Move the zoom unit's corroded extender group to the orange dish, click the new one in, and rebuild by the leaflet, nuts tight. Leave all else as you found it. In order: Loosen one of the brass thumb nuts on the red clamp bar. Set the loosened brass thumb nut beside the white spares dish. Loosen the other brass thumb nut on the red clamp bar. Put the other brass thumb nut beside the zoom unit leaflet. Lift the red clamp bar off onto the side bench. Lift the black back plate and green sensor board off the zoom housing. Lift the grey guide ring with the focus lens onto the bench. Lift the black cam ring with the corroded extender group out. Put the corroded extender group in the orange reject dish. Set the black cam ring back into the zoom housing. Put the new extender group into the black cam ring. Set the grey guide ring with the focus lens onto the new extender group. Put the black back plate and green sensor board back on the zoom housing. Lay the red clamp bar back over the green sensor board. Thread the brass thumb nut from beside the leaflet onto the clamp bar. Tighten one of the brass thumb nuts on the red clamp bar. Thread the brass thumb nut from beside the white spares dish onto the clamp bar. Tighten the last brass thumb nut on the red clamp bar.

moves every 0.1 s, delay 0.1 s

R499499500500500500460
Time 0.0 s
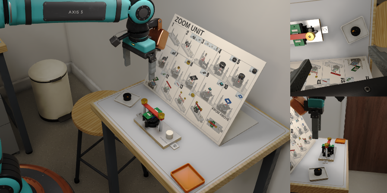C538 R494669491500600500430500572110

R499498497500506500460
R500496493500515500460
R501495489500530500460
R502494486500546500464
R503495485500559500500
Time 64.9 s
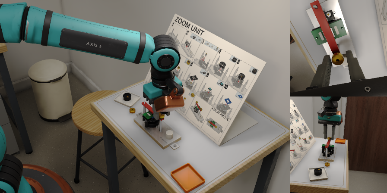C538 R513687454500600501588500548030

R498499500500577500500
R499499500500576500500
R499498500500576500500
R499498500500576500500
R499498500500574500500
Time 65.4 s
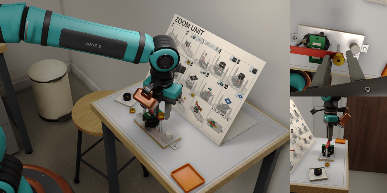C538 R513687454500600500580500440030

R499499500500555500500
R499499500500533500500
hold
hold
hold
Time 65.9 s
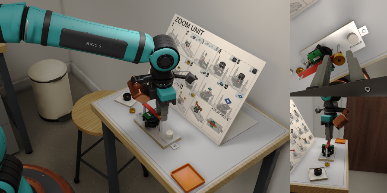C538 R513687454500600500533500406030

hold
R499499501500477500471
R499499501500453500500
R499498500500435500500
R498498501500427500500
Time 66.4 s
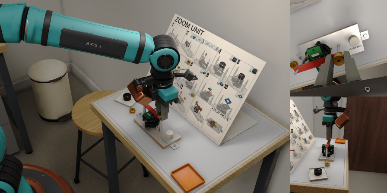C538 R513687454500600500557500418021

R499498500500425500500
R499498500500424500500
R499498500500424500500
R499498500500424500500
R500498500500424500500
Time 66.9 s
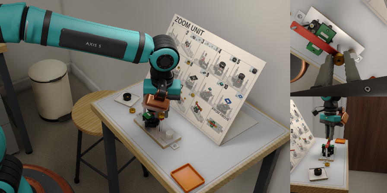C538 R513687454500600500600500506021

R500498500500424500500
R500498500500424500500
R501498500500424499500
R501498500500423499500
R501498501500423499500
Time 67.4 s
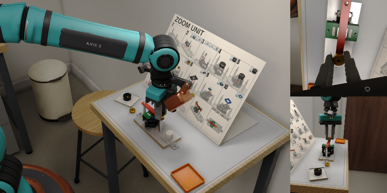C538 R512687454499600500545500589021

R501498501501424499500
R502498501501424499500
R502498501501424499500
R502498502501424499500
R501498502501423499500
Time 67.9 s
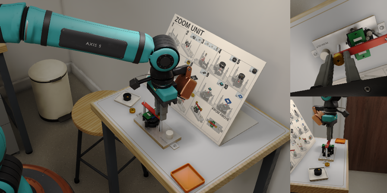C538 R512687453499600499455500589021

R501498502501423499500
R501498503501423500500
R501498503501424500500
R500498503501424500500
R500498503501424500500
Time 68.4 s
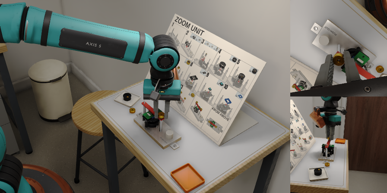C538 R513687453500600499400500495021

R500498503501424500500
R499498503501424501500
R499498503501424501500
R499498503501427501500
R499498503501447501500
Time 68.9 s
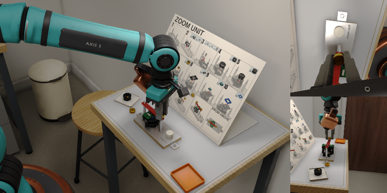C538 R513687454501600500453500412021

R498498502501469500500
hold
hold
hold
hold
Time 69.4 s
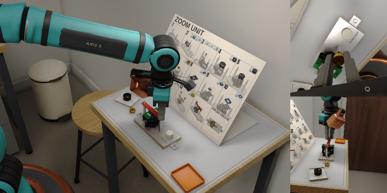C538 R513687454501600500489500401021

R499499500500500500500
hold
hold
hold
R499499500500500500500
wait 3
R499499500500504500510
R498499501500521500509
R498498502500541500500
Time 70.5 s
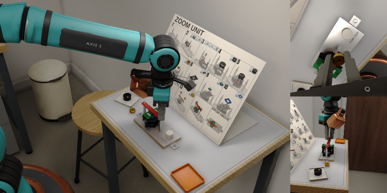C538 R513687454500600500487500401031

R498498502500558500500
R498498501500567500500
R499499500501572500500
R499499500501575500500
R499498500500576500500
